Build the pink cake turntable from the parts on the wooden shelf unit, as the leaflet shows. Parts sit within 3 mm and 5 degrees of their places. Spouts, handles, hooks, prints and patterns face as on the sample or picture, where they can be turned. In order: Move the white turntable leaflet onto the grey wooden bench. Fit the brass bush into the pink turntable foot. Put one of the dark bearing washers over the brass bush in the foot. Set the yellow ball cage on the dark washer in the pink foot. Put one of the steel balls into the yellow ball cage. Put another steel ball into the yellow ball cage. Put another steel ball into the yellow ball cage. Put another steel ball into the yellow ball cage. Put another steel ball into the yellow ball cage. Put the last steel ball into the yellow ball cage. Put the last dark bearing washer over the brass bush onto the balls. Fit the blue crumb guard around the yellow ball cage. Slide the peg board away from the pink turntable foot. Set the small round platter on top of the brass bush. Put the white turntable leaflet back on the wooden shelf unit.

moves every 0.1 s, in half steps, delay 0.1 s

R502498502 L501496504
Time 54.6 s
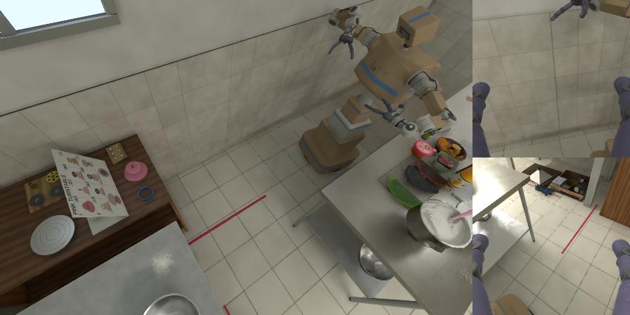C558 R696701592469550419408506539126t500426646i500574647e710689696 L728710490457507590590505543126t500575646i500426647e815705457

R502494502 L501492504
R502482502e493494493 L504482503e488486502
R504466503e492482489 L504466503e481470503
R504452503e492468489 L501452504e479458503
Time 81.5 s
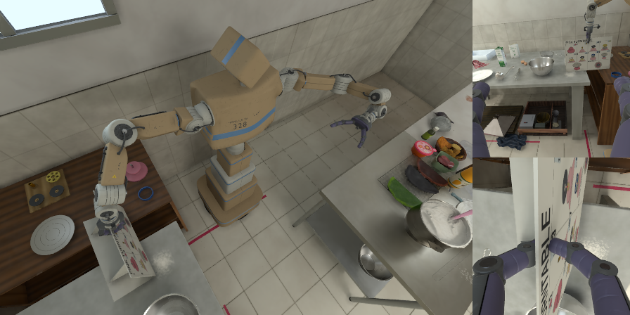C558 R393737305478596485578527557000t500490644i500504644e415648367 L643681403422507438438505579126t500575646i500426647e656677487

hold
hold
hold
R491498498499500502500t500512494i500485493
R482498491498500503500t500503498i500496498
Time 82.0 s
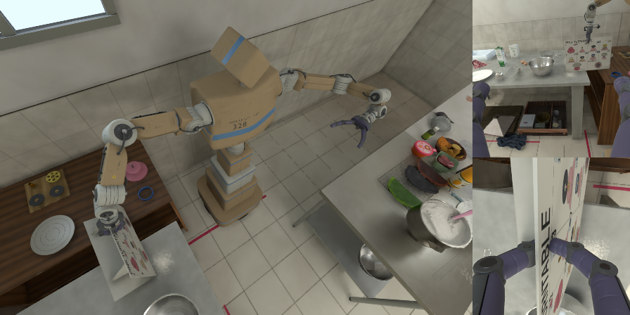C558 R392737305478596485578527557000t500489644i500504644e415648366 L643681403422507438438505579126t500575646i500426647e656677487

R472500483495500506500t500499500i500501500
R464500477494500508500t500497500i500503500
R458504472494500508500t500496500i500507500
R455508470492500507500t500481500i500524501
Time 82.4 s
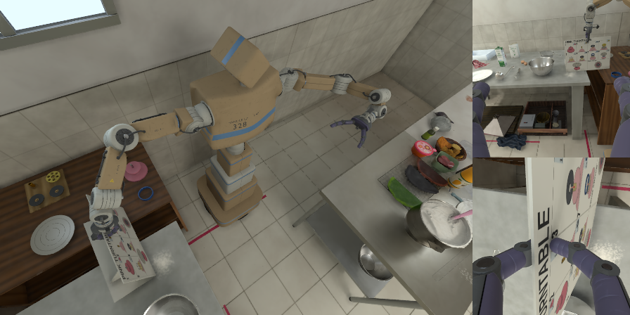C558 R385738300474595482576532556006t500485645i500508644e417651363 L643681403422507438438505579126t500575646i500426647e656677487

R453512469491500508500t500477500i500524501
R455516470493500509500t500479500i500517502
R458516472494500508500t500487499i500507501
R463516476494500508500
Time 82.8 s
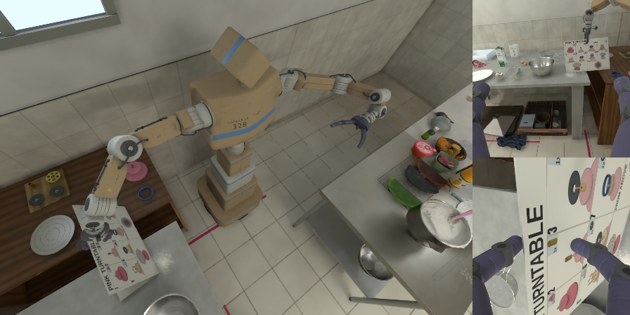C558 R375741293469592478575538554053t500460645i500529646e419658357 L643681403422507438438505579126t500575646i500426647e656677487

R470514479492498507500t500505500
R480510487t500510501
R488504496t500510501
R496498502499500502500t500506501
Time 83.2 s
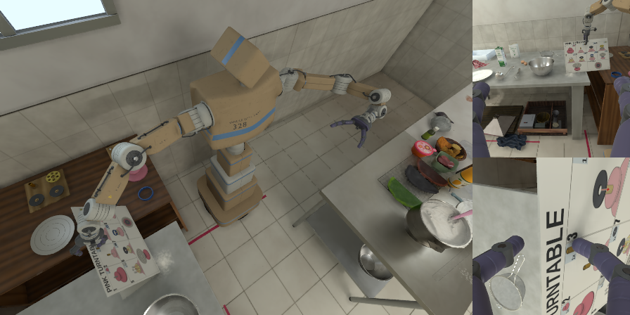C558 R370744289466591475573542554047t500467646i500530646e421663354 L643681403422507438438505579126t500575646i500426647e656677487

hold
R500496503
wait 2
Rt500494500i500506500
Rt500482500i500519500
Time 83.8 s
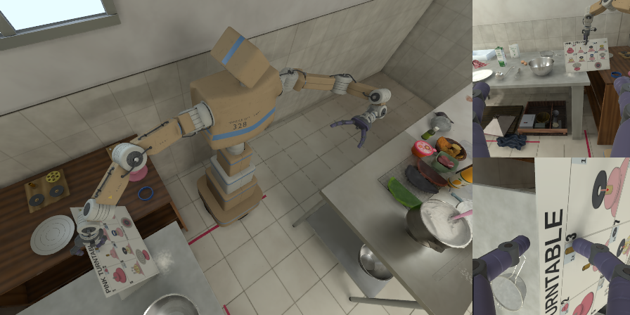C558 R370744289466591475573542554046t500468646i500531647e421663354 L643681403422507438438505579126t500575646i500426647e656677487

Rt500480500i500521500
Ri500515500
hold
hold
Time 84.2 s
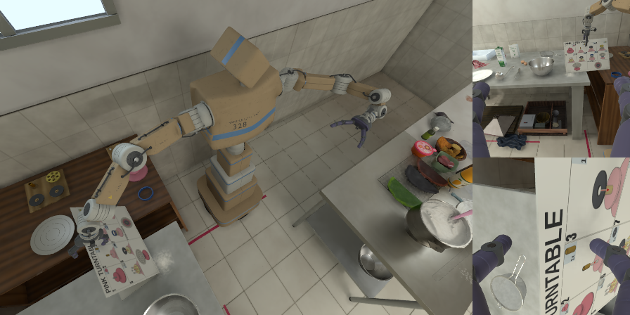C558 R370744289466591475573542554085t500449646i500550647e421663354 L643681403422507438438505579126t500575646i500426647e656677487

R502490504
R502466504
R499442507
R489434524505490504500
